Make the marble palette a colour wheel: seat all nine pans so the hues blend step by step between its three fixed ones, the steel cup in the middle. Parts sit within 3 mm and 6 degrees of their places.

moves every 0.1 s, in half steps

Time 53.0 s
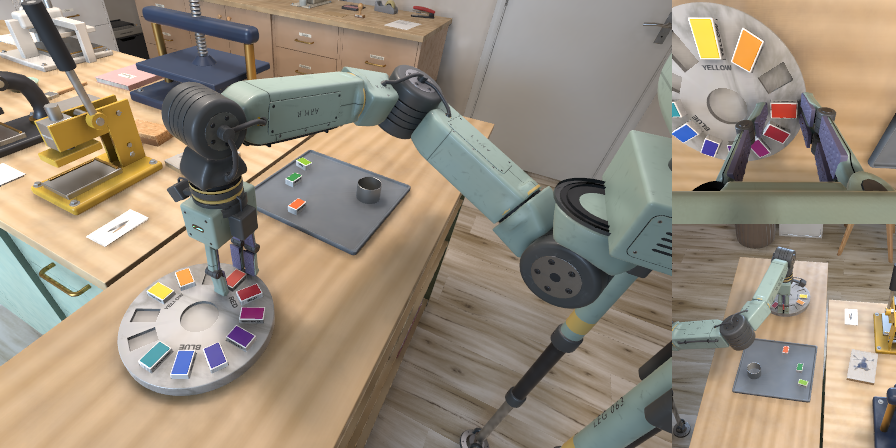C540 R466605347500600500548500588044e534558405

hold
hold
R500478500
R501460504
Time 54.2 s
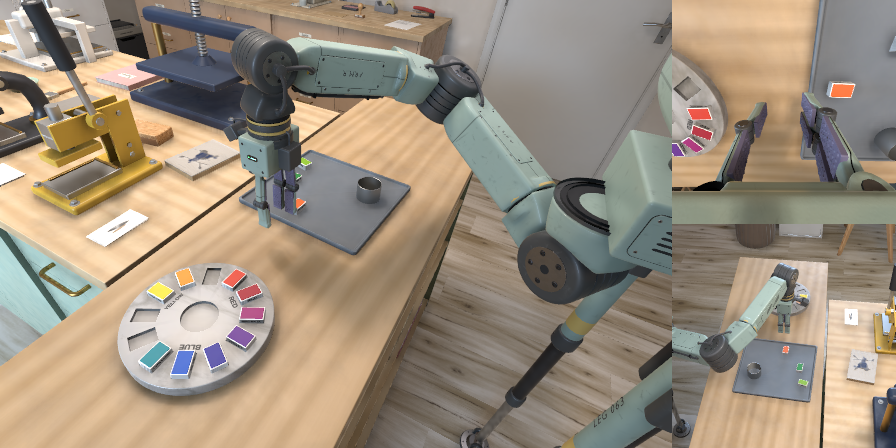C540 R480598380500600500552500586044e555558421

R534500590500504500500e559512535
R531502581
R525502563501502499500
R518502544
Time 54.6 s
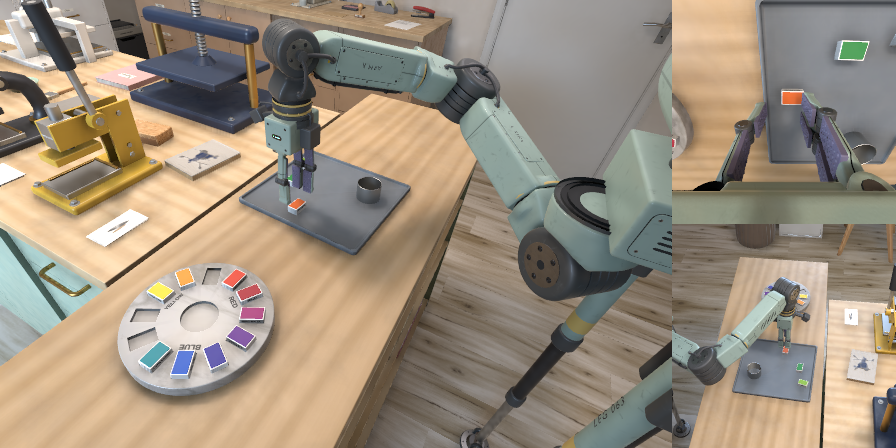C540 R486598396500600500554500584044e567560427

R508502523
R501502507
hold
hold
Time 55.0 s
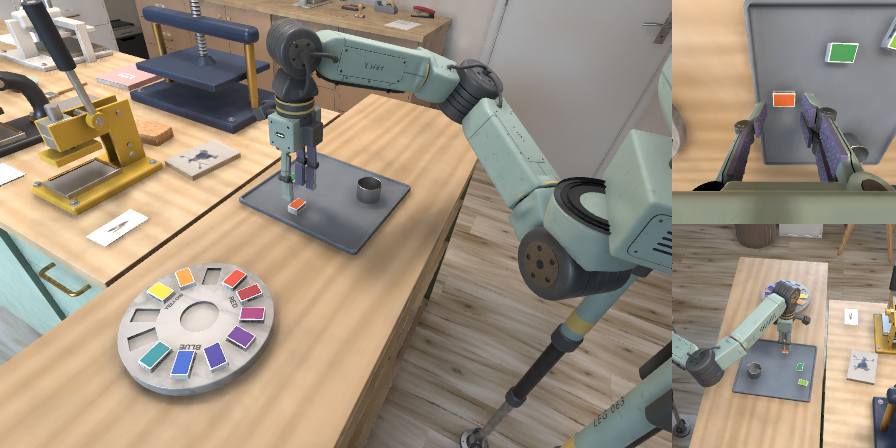C540 R487598398500600500554500584044e569561428

R500518500500502500500
R499536501
R499536501
R500528500
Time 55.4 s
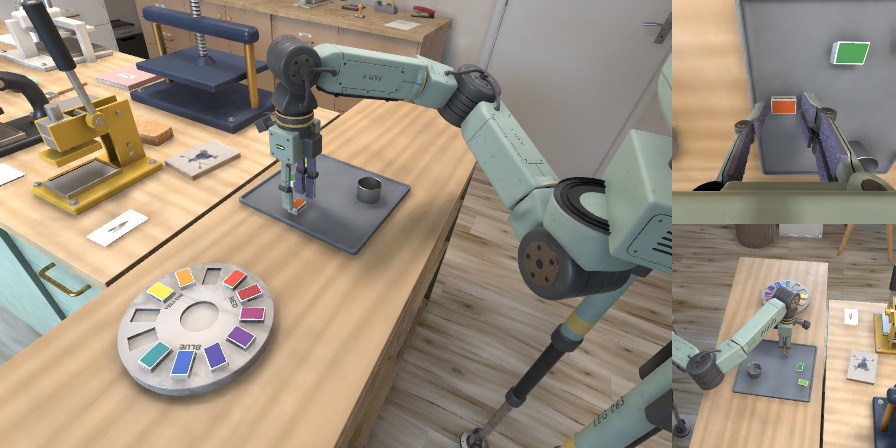C540 R487605398501600500554500584044e569563429

R500518500
R500510500
hold
hold
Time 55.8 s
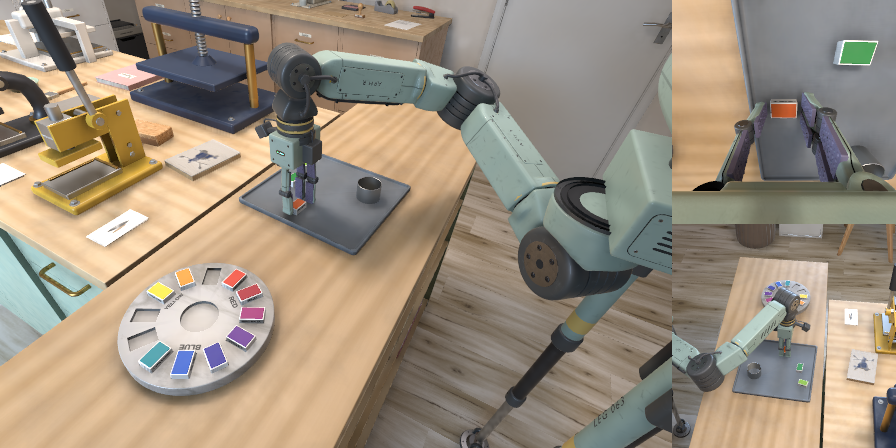C540 R487607398500600500554500584044e569565430

R500500500500500500487
hold
hold
hold
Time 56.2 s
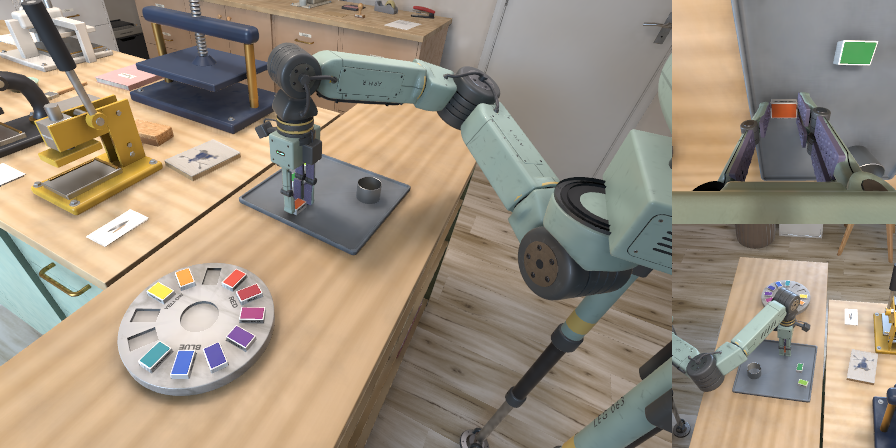C540 R487607398500600500554500584033e569565430

hold
hold
R500478500
R499458496
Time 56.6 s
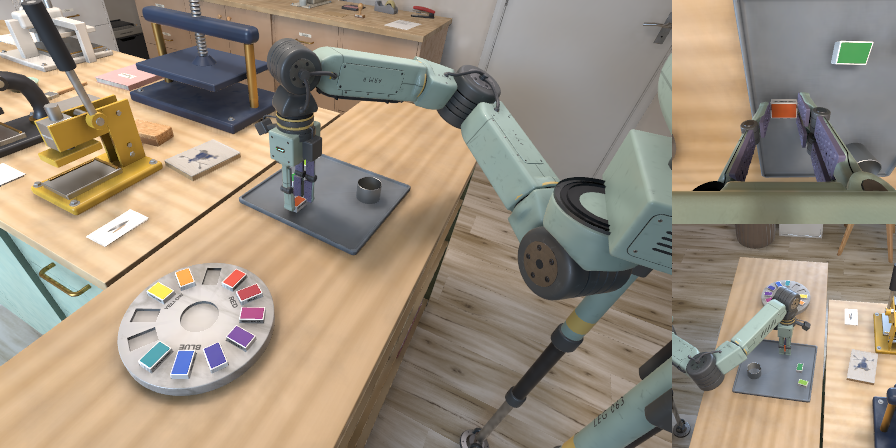C540 R487604398500600500554500584033e569564430

R490452481500494500500
R478460466500486500500
R465472444500480500500
R457484427501476501500
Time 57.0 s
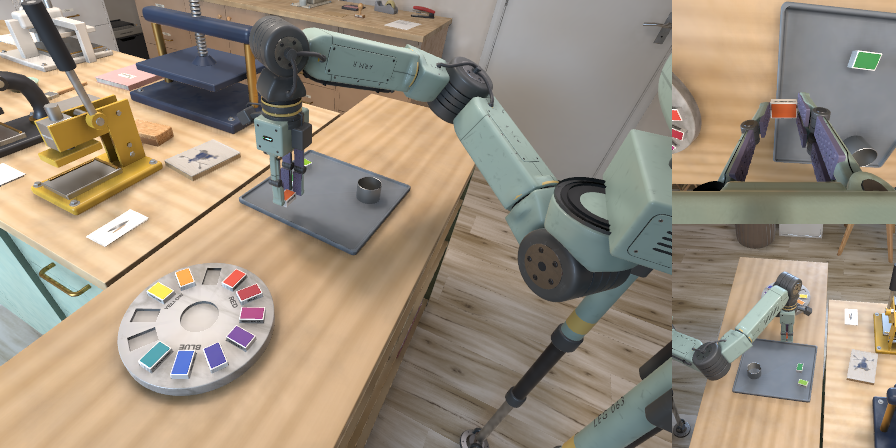C540 R481596389501600500545500590033e562559425

R453494420501474501500
R452498419500474500500
R452500421499474501500
R450500417499474501500
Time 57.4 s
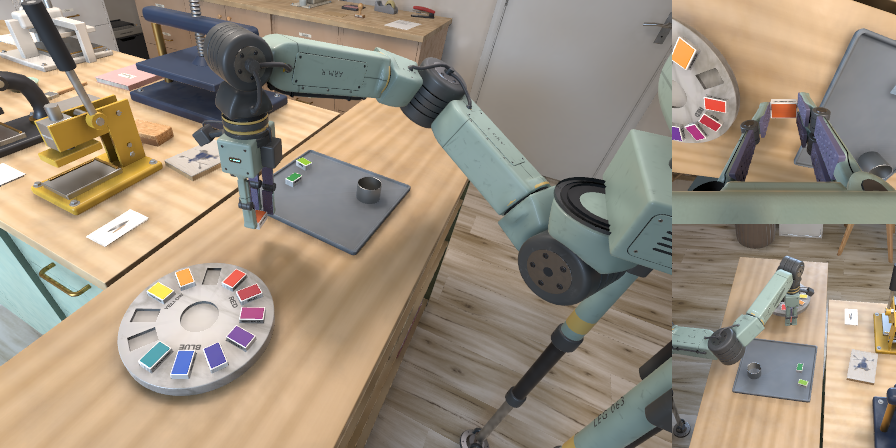C540 R470596371500600500526500597033e547558416

R452500419500474500500
R453502420501472501500
R456508426500474503500e443512450
R460512433499478501500
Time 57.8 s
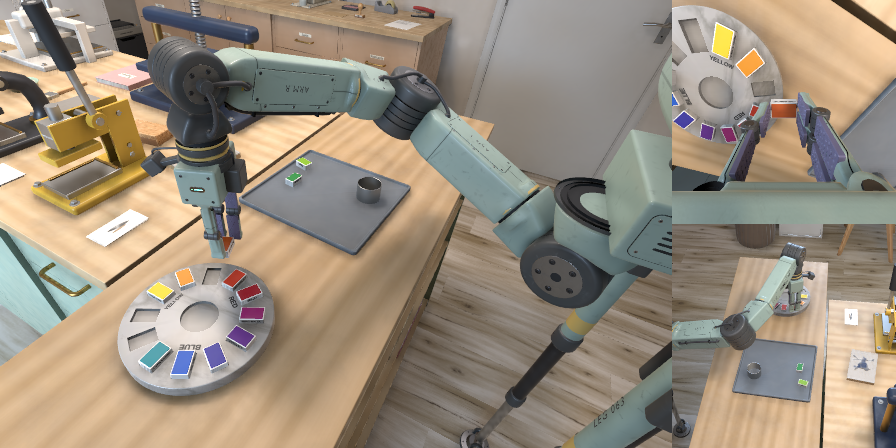C540 R460597354500600500506500600033e533559405

R471520450499482501500
R483522471499488501500
R493514487499494501500
hold
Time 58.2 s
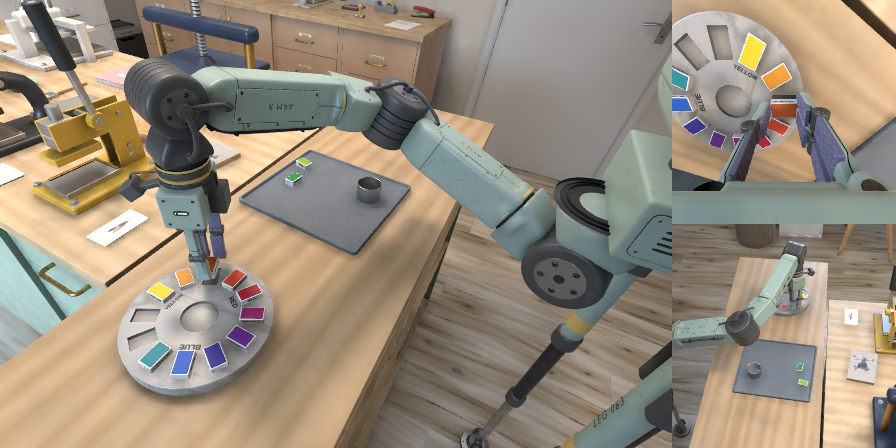C540 R457600349500600500498500600033e528561400

hold
hold
hold
R501510501
R501518501
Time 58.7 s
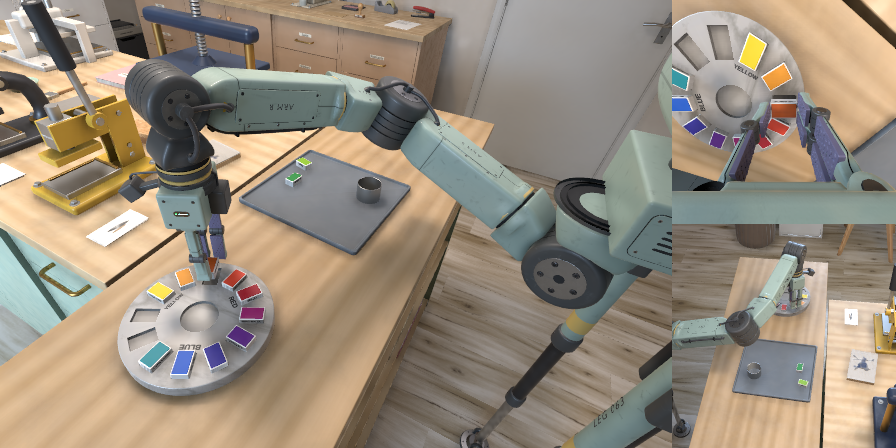C540 R457600349500600500498500600033e528562400

R500520503
R499514501
R500510500
R500510500
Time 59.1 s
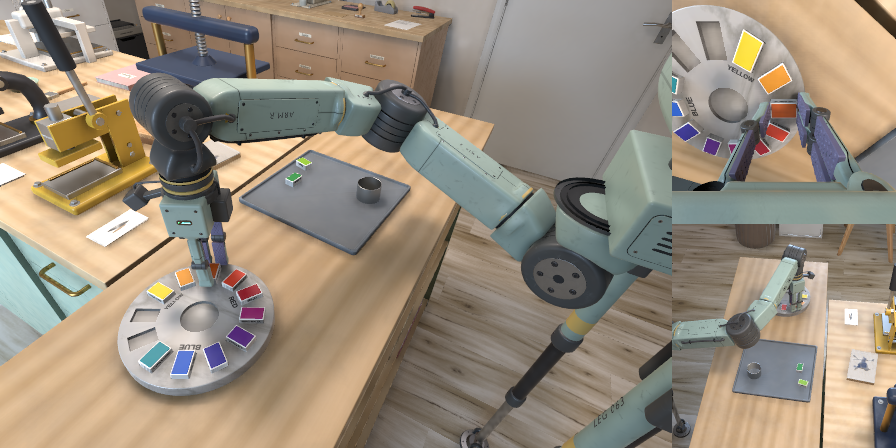C540 R457604349500600500498500600033e528563401

hold
hold
R500500500500500500510
hold
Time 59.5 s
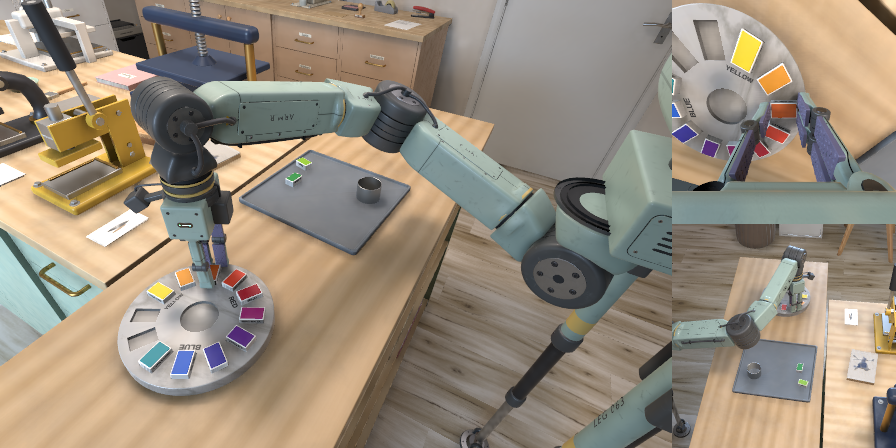C540 R457605349500600500498500600034e528564401

hold
hold
hold
hold
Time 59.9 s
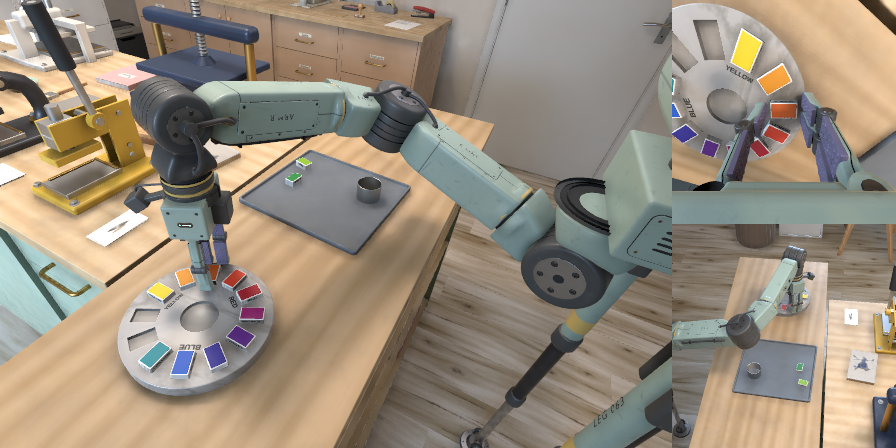C540 R457605349500600500498500600044e528564401

R500480500
R501460504500498500500
R511462528500494500500
R520480558501488499500
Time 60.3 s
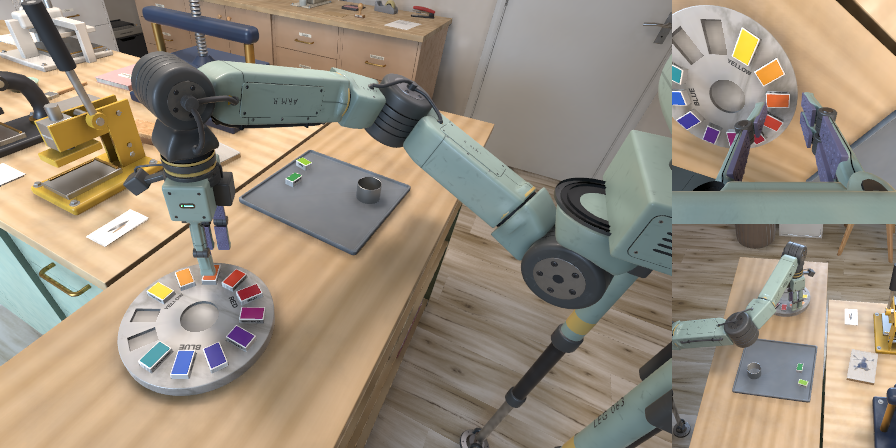C540 R459598353500600500495500600044e529561402

R527492585500482500500
R532496599500476500500
R537500607500474500500
R534500604500474500500
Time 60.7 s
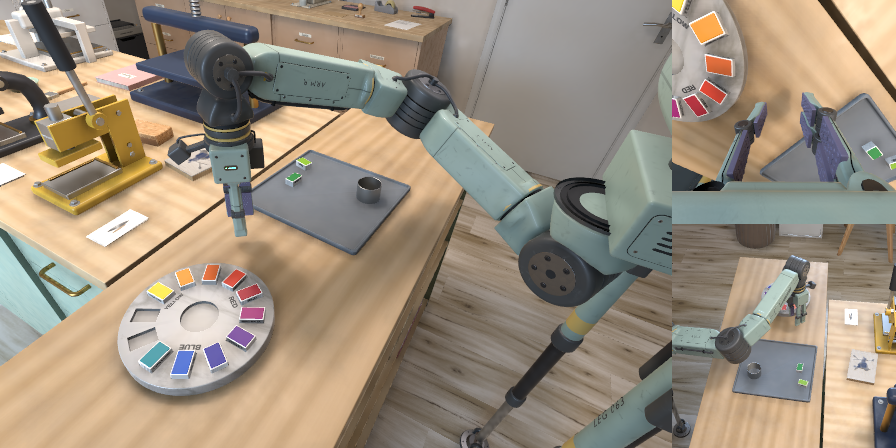C540 R465598372499600500480500598044e541563414

R532500602501476499500
R534500604501474499500e563494539
R535500605501474499500e565492535
R537500607500474500500e557502533
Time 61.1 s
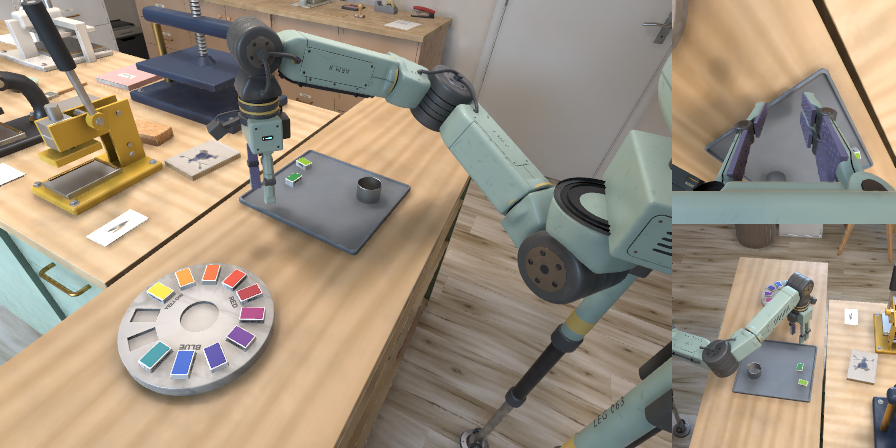C540 R474598397500600500459500591044e554563423

R534500604500474500500
R535500605501474499500e553500523
R535500602501474499500e551486515
R535500602500474500500e546492513
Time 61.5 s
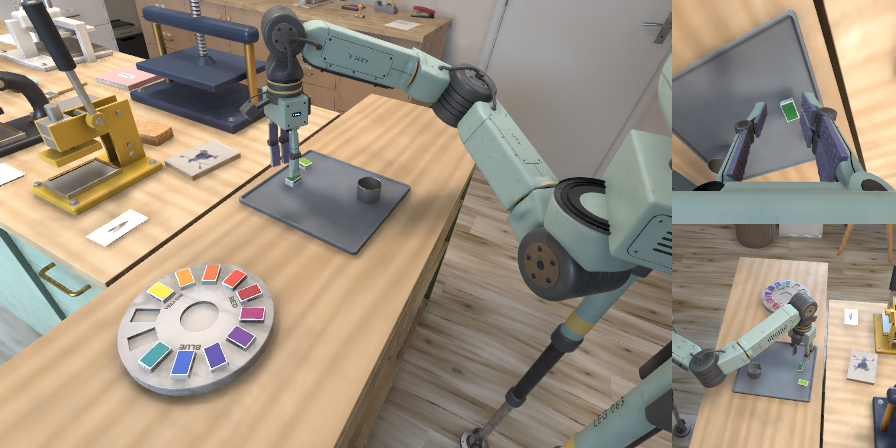C540 R481598417500600500444500583044e566563428

R531500598500476500500e538504513
R528502590501478499500e528510512
R523502570503482500500
R516504548501488501500
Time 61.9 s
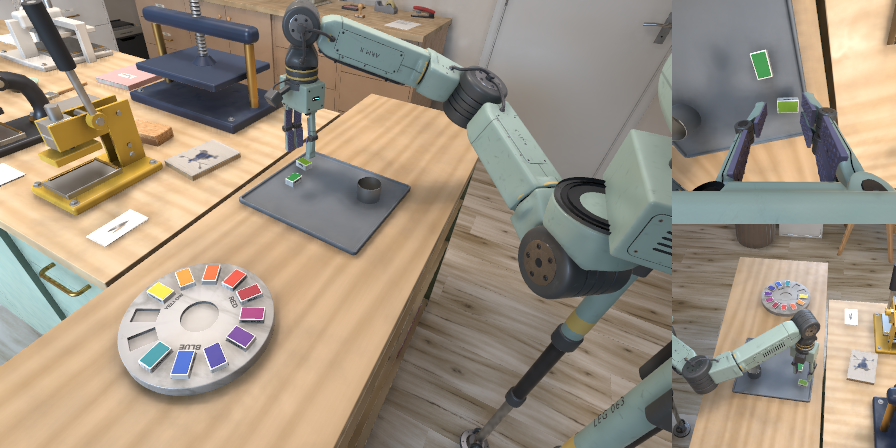C540 R488598438500600500430500572044e573564431

R508502526500494500500
hold
hold
hold
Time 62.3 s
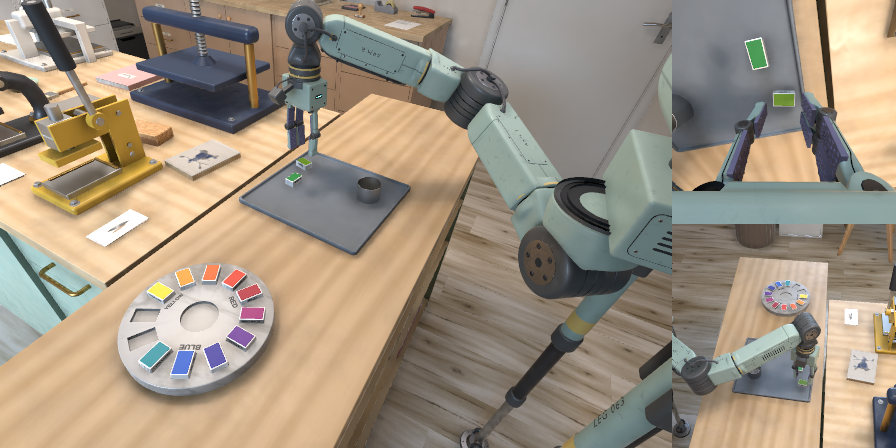C540 R488598440500600500429500571044e574565431

hold
R499520499
R499538499501498499500
R499538499
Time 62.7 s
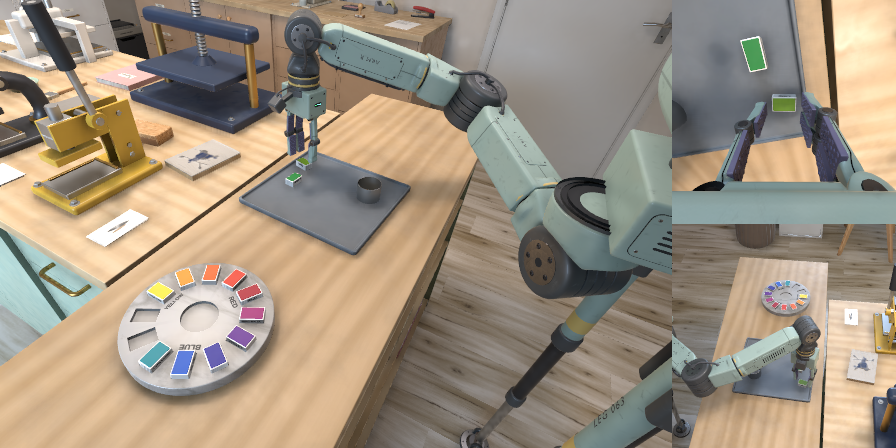C540 R488603439501600500429500570044e574567432

R499528499
R501518499
R501512501
hold
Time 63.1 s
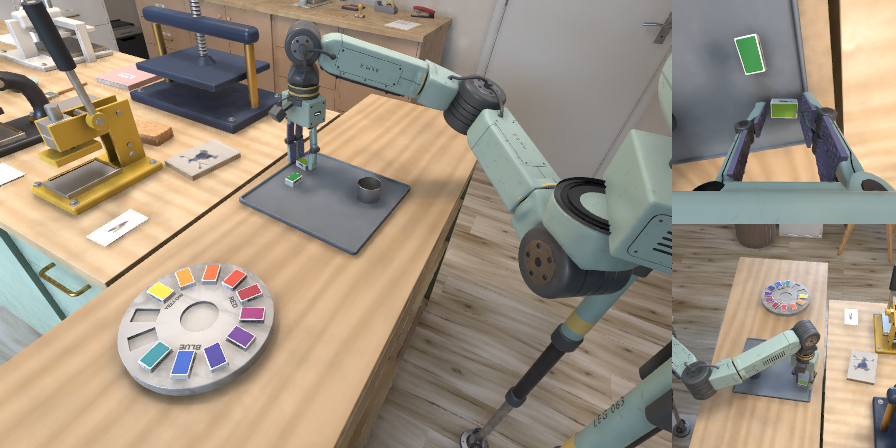C540 R488607439500600500429500570044e575569433

hold
R500500500500500500487
hold
hold
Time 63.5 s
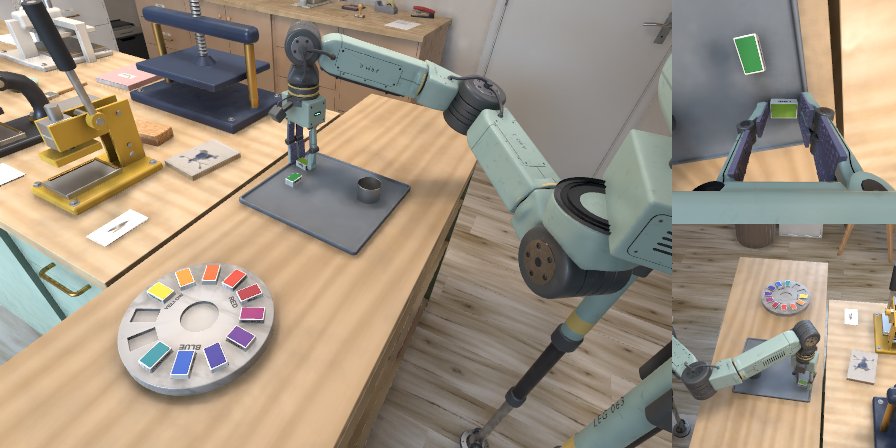C540 R488607439500600500429500570036e575569433

hold
hold
hold
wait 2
R501478499
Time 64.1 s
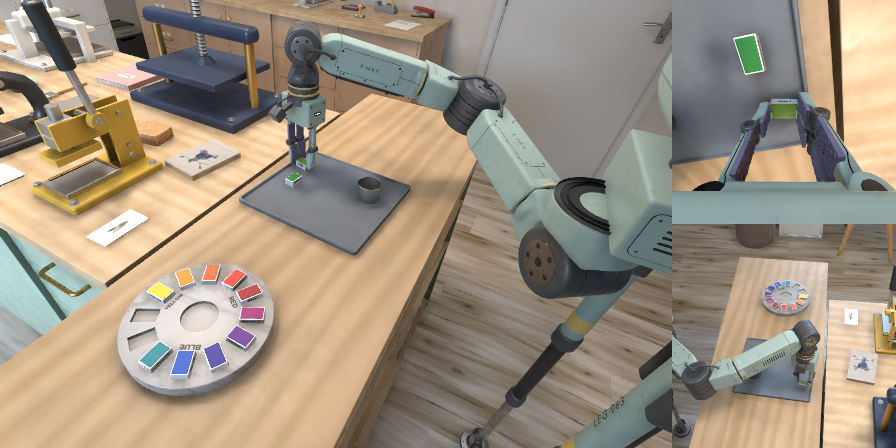C540 R488607439501600500429500570033e575569433

R499458496
R490452479500496500500
R481458457500490500500
R471472433500486500500
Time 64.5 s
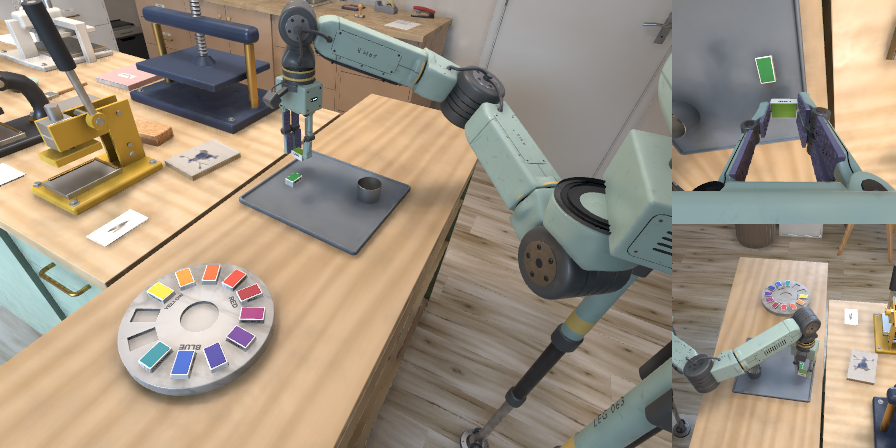C540 R485597433500600500425500566033e572564430

R463484416500484500500
R458494407500482500500
R456498403500480500500
R459500406499480501500
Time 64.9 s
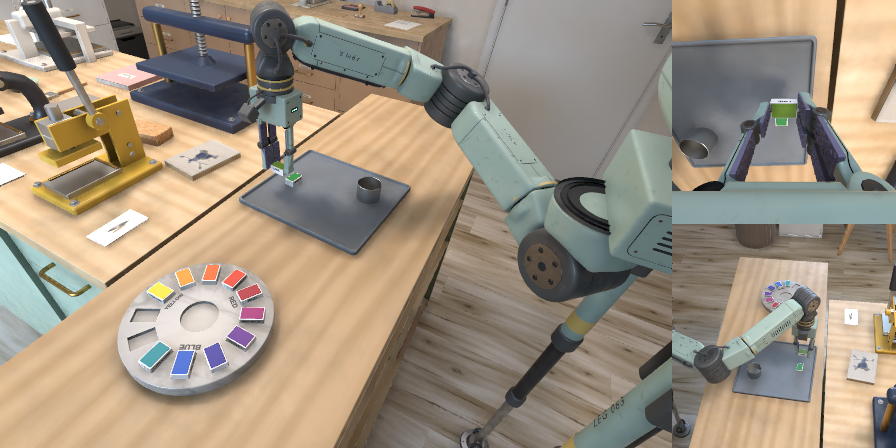C540 R476596413500600501417500555033e562562426

R459500406499480501500
R458500405500480500500
R458500405500482500500
R459500406499482501500
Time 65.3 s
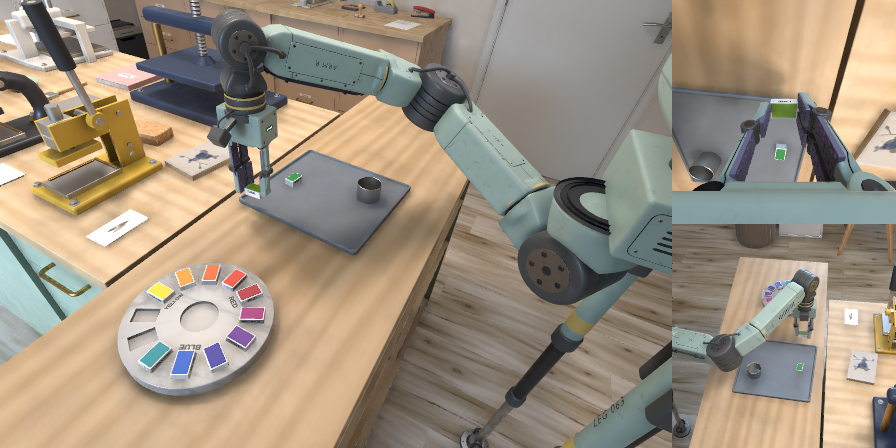C540 R467596392500600501410500543033e550561420

R460500407499480501500
R459500406500480500500
R459500406500480500500
R459500406499482501500
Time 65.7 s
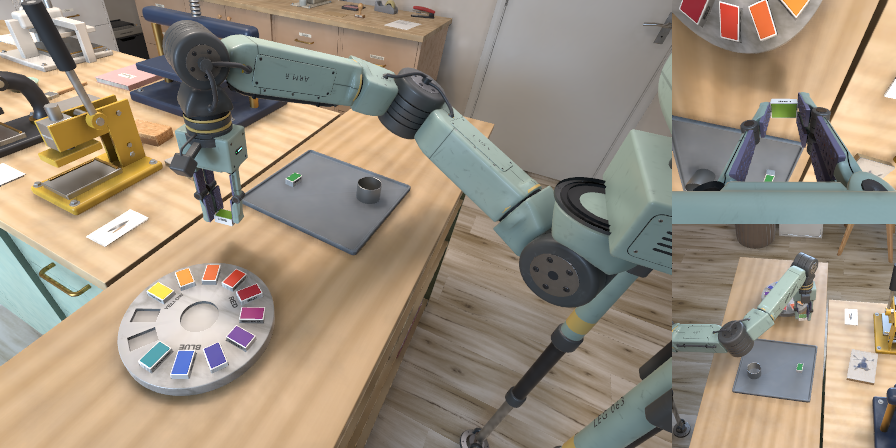C540 R457596371500600500404500528033e537561410

R459500406499482501500
R458500407500480500500
R458500405500480500500
R459502403500480503500
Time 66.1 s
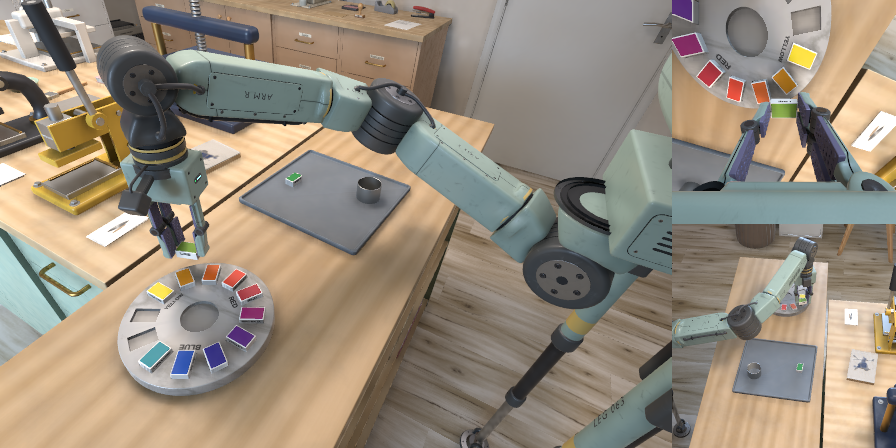C540 R448596351501600500401501514033e524561395

R462502409500482503500
R463506413499482501500
R464512423500484500500
R474520444501486501500
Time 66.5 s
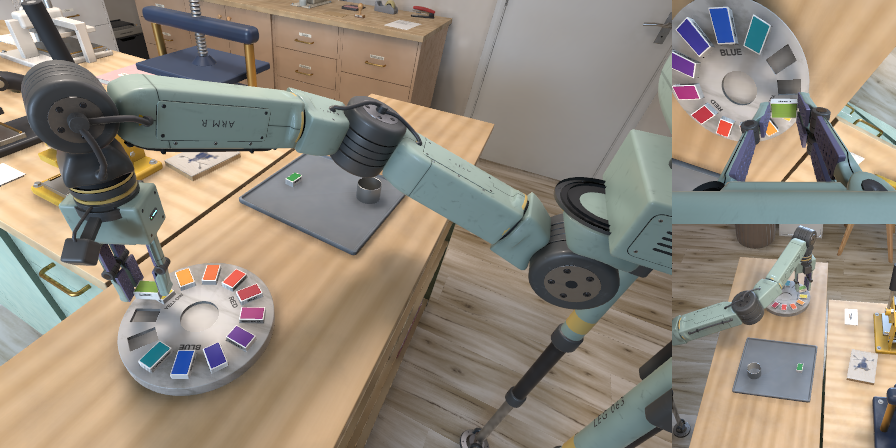C540 R440598333501600500400501501033e515562378

R485524464500490503500
R492516486499496501500
hold
R500500500
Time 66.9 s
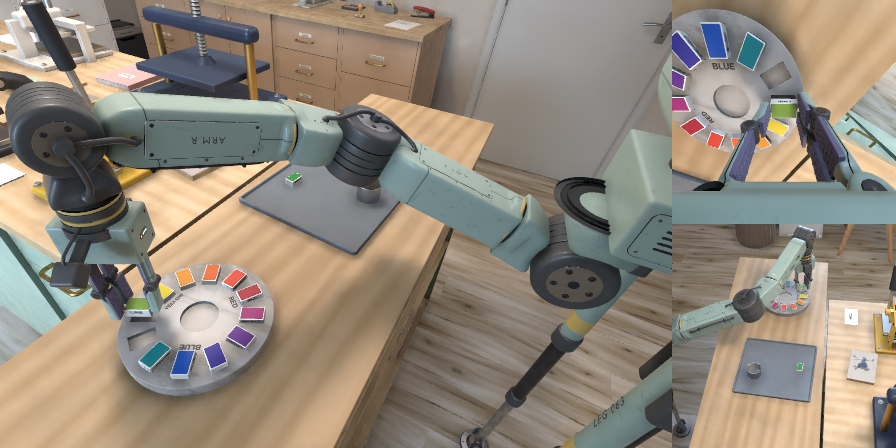C540 R438601330500600500400500498033e513564374

hold
hold
R503508500
R503514500
